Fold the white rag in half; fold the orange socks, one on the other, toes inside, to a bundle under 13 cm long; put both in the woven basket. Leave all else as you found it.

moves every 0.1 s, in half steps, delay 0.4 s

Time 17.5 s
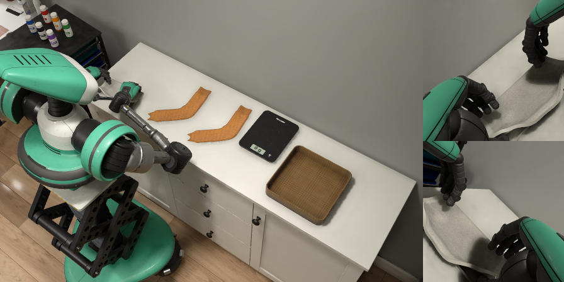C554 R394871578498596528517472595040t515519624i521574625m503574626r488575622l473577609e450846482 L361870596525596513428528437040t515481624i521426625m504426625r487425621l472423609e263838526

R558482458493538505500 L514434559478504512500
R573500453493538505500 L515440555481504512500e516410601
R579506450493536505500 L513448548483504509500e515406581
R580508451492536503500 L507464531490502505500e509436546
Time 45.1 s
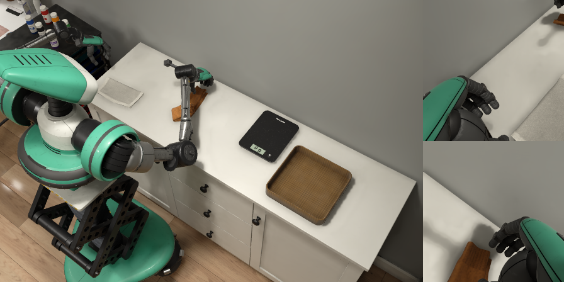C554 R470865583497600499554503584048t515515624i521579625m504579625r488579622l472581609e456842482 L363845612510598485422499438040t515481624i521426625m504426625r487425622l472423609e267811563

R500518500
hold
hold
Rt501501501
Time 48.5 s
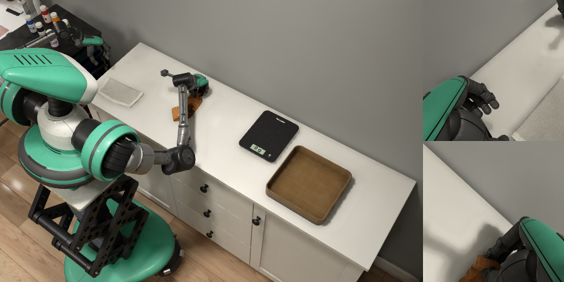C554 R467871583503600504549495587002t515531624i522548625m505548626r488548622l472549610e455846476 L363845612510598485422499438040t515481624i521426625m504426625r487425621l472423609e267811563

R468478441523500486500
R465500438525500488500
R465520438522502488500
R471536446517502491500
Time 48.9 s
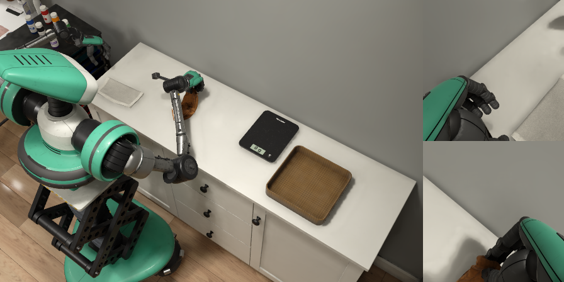C554 R463859575513597521548475584002t515532624i521548625m505549626r488548622l472549610e456849464 L363845612510598485422499438040t515481624i521426625m504426625r487425622l472423609e267811563

R476546459510500495500
R485544475504500498500
R492534488
R497520494
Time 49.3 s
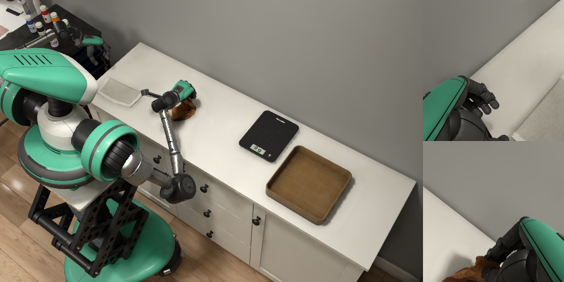C554 R456859564521591536546458578001t515532624i521549625m505549627r488548622l472549610e454852449 L363845612510598485422499438040t515481624i521426625m504426625r487425622l472423609e267811563

hold
hold
hold
hold
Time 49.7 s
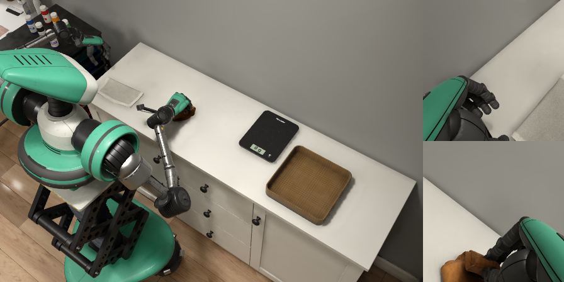C554 R453867558524588540545453576001t515532624i521549625m505549627r488547622l472549610e450854439 L363845612510598485422499438040t515481624i521426625m504426625r487425622l472423609e267811563

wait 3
R501500499499500501500t502519494i499490496m500495496r499502500l500502500 L503504497t500498500m500501500r500503500l500503500
R501498499494500503500t501507497i500503500m499506499r499511501l498509501 L505508494t500493499i500503500m500502500
R500498500489500506500t501495500i500517501m499516500r499523502l499520501e515492516 L508510494t500498500i500501500m500501500
R499496499482500511500t500490500i500522500m500519500r500517500l501521500 L510510493t500495500i500503500m500502500
R498498496477500514500t500487501i499521498m500514499r501509498l501516499 L511512491t500501500i500501500
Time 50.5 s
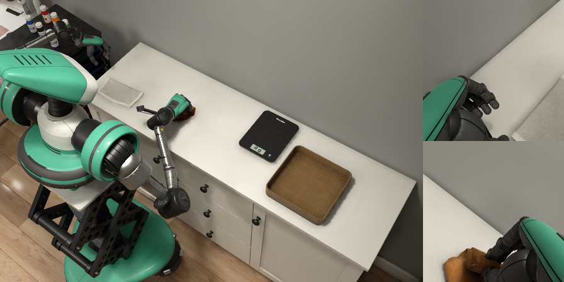C554 R452868558523589540545454576001t515532624i521549625m505549627r488548622l472549610e450854438 L363845612510598485422499438040t515481624i521426625m504426625r487425622l472423609e267811563

R497498494472500515500t500492501i500512499m500509499r501506498l501508499 L511514491500502500500t500497500i500502500
R495496493471498517500t500497500i500504500 L511516491t500502500i499500500
R493496490470498518500i500499501 L512516490
R489498485470500518500t500501500 L514520488i500499500
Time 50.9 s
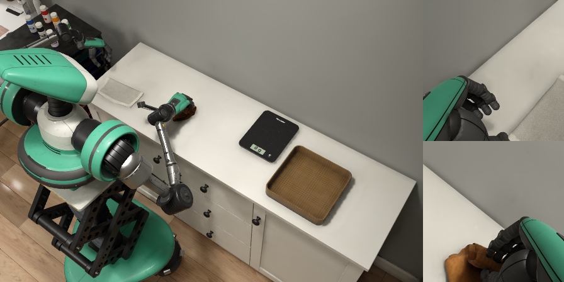C554 R452868557518593531547464580023t515527624i521565626m504565626r487567623l472569610e452852442 L365847611510598485422499438033t515477624i521428625m504428625r487428621l472426609e267812563

R486498479471500517500i500499500 L512520490500502500500t500501500
R486498474475500512500 L511522491
R485496470481500509500 L508522491
R480494465489500506500 L507524493
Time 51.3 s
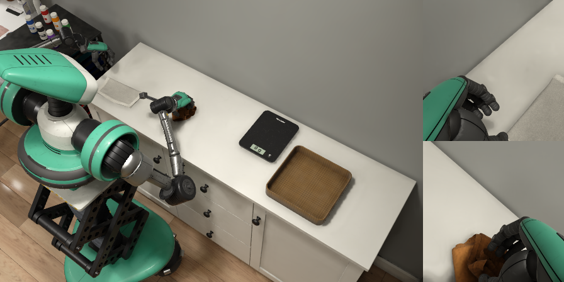C554 R451868554505599510550489586035t515522624i521572626m504571625r488572621l472574610e454851450 L368851609510598486421499439034t515477624i520429625m504429625r487428621l472426609e268813563

R477488463 L507524493
R476480459 L507524495
R480470463 L506524497
R489452479500496503500 L503524497
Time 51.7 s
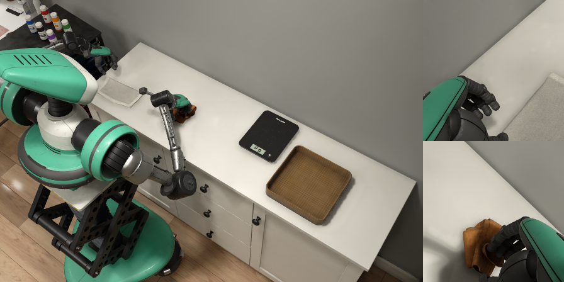C554 R447867548496600493550508586034t515522625i521571625m504571625r488572621l472574610e455851455 L370856607509598485420498439034t515478624i521428625m504429625r487428621l472426609e269816563

R496434502502492504500 L503526497
R484436529503486506500 L501526499
R463450550503484506500 L500526500
R443480565504484504500 L500524500
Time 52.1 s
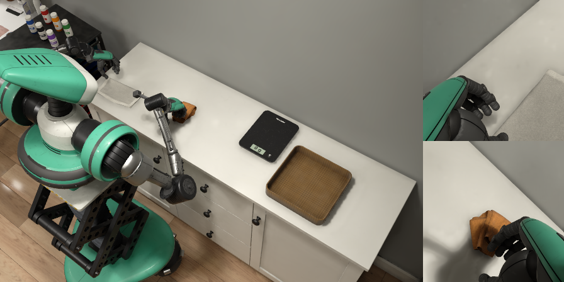C554 R442860540495600493550508586034t515522625i521571625m504571625r488572621l472574610e455851451 L371862606509598485420498439034t515478624i521428625m504429625r487428621l472426609e270819562

R431506572506486505500 L500522500
R425520575506486505500 L500518500
R424522577506486505500 L499518499
R424524577506488505500 L500516500
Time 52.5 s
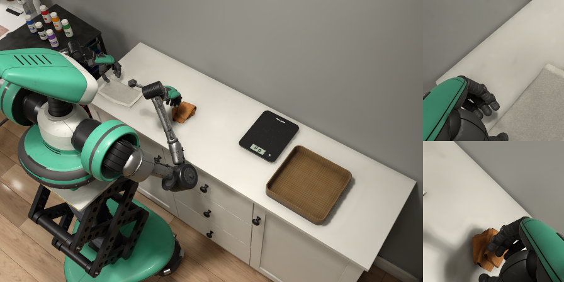C554 R437850547492600495541508591034t515522625i521571625m504571625r488572621l472574610e456850462 L371867605509598485420498439034t515478624i521428625m504429625r487428621l472426609e271821562

R427526577506488505500e471494552 L500514500
R427528577506486505500e492478550 L500510500
R430532577506486505500e502466551 L500510500
R434538575507488507500e489476547 L500508500
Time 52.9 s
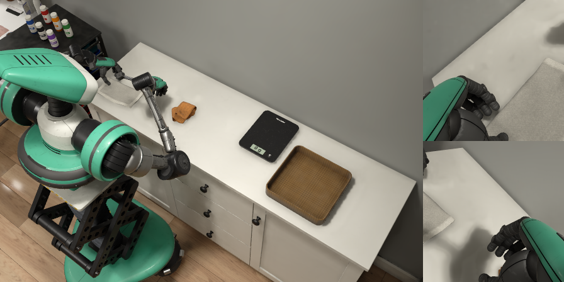C554 R421854564489599497531506595034t515522625i521571625m504571625r488572621l472574610e449850476 L371871605509598485420498439034t515478624i521428625m504429625r487428621l472426609e271823561

R438544571507488507500 L500508500
R453558552506492505500 L499508499
R472568531 L499506499
R488560513 L501506499
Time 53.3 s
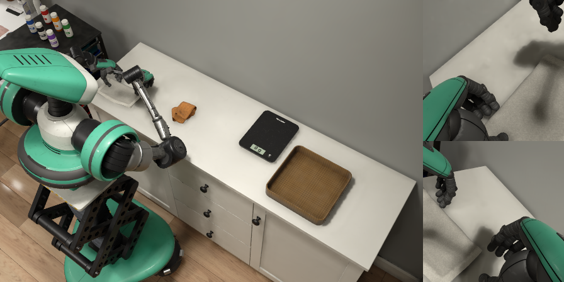C554 R403862583485599499520504598034t515522625i521571625m504571625r488572621l472574610e444845490 L371874606509598485420499439034t515478624i521428625m504429625r487428621l472426609e271824560

R499542504501500501500 L501508499
R501522501 Lt499500500
hold
L500508500
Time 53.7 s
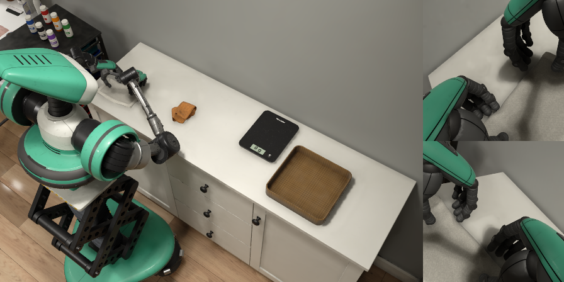C554 R396874590483599500516502599034t515522625i521571625m504571625r488572621l472574610e438847493 L371875606509598485420499439034t515478624i521428625m504429625r487428621l472426609e271825560

Lt500500501
hold
Le495474512
Le492450523
Le494450521
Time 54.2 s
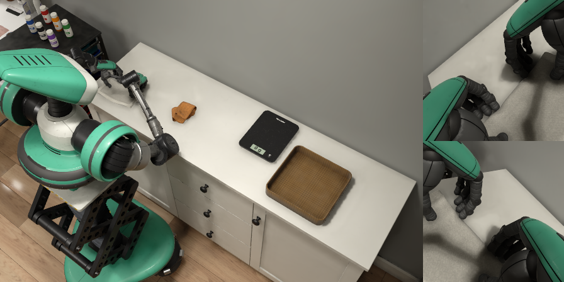C554 R396876590482598501516502599034t515522625i521571625m504571625r488572621l472574610e438847492 L371875606509599486420499439034t515478624i521428625m504429625r487428621l472426609e272825560

Rt499501499 Le497456519
Le496458516
Le499464513
Le500470511
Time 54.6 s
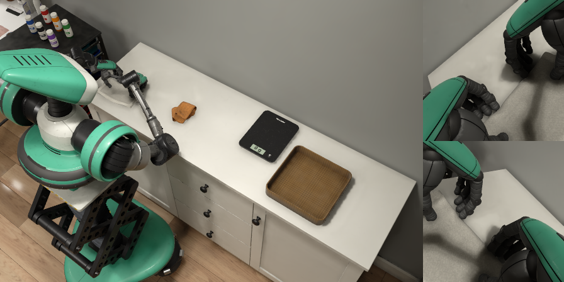C554 R396876590482598501516502599034t515522625i521571625m504571625r488572621l472574610e438847492 L371875606509599486420498440034t515478625i521428625m504429625r487428621l472426609e271820563

Rt499501500 Le502476510
Lt499499500e502482507
Rt499501501 L499510499e500480506
Rt500504501i500495500m500495500r500495500l500496500 Lt500494500i500505500m500505500r500505500l500505500e502486504
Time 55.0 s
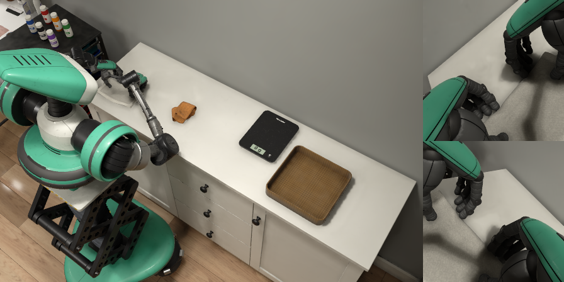C554 R396876590482598501516502599034t515522624i521571625m504571625r488572621l472574610e438847492 L371875606509599486420498440034t515478625i521428625m504429625r487428621l472426609e271811567

R501508499 L497510497
R501508499t500505500i500495500m500495500r500495500l500496500 Lm500505500r500505500l500505500
R500508497t500506500i500494500m500495500r500495500l501494500 L499510499t500494500i500505500m500505500r500505500l500505500
R501510499t500506500i500494500m500495500r500495500 L499510499t500494499i500505500m500505500r500505500l500505500
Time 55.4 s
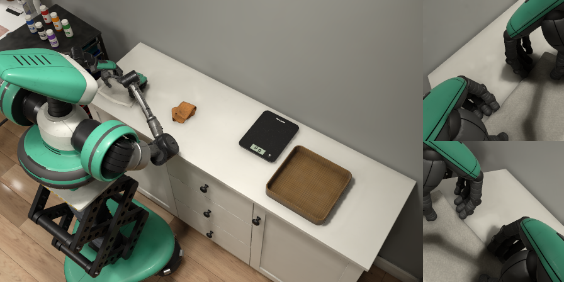C554 R396876590482598501516502599034t515522624i521571625m504571625r488572621l472574610e438847492 L371875606509599486420498439034t515477625i521428625m504429625r487428621l472426609e271806568

R501510499t500506500i500494500m500495500r500495500l500494500 L497510497t500499499i500505500m500505500r500505500l500505500
R503510497t500507500i500494500m500495500r500495500l500494500 Li500505500m500505500r500505500l500505500
R503510497t500507499i500494500m500495500r500495500l500494500 L499510499i500505500m500505500r500505500l500505500
R503510497t500508499i500494500m500495500r500495500l500494499 L499510499i500505500m500505500r500505500l500505500
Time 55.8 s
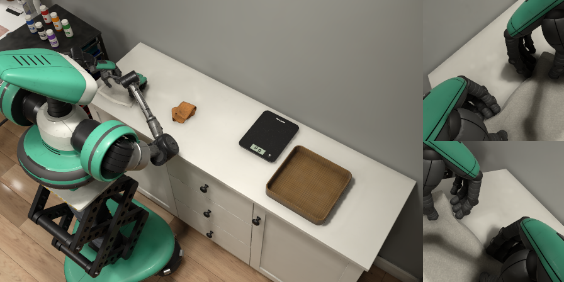C554 R396876590482598501516502599023t515526625i521563626m504564625r488564622l473566610e438847492 L371875605509599486420498439022t515473625i521436625m504436625r487436622l472434609e271805568

Rt499508499i500493499m500495500r500495500l500494499 L496510499t500502501i500506500m500505500r500505500l500505500
R501510496i500493499m500494500r500495500l500494500 L494510497i500506500m500505500r500505500l500505500
Rt499500500i500493499m500494500r500495500 Li500506500m500505500r500505500l500505500
R501510496i499492498m500493499r500495500l500495500 L496510496i500507499m500505500r500505500l501505500
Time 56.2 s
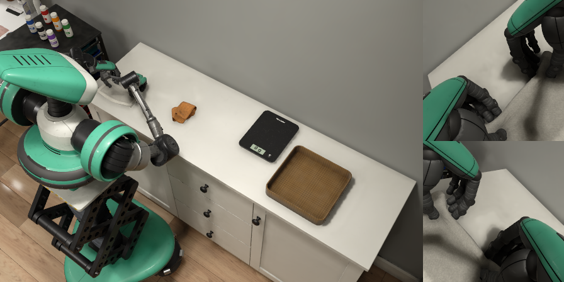C554 R396876589482598501516502599011t516531625i521557626m504558626r488558622l472559610e438847491 L371875605509599486420499440016t515472624i521441626m504442625r487442622l472440609e270805568

Ri499497499m500492499r500495500l500495500 Li500508499m500506500r500505500l501505500
R500510494t499506499i499496499m501498499r500495500 L493510496499500501500i500507498m500506499r500505500l501505500
R501510493t500511498i499494498m501498498 Lt500496500i499504499m500501499
Rt500515496i499490497m501497497 L493510496t500490498i499505498m501502498l500502500
